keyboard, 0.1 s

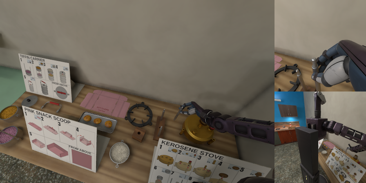R 234 596 345, -71 69 16, 19 -3 98, 5, tips 12 30 104, 20 48 106, 4 47 105, -8 35 47, -18 35 43. Base. Camera 817, 0 78 62, 100 0 0

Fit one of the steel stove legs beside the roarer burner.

> d20 r5 w6 e2 x5
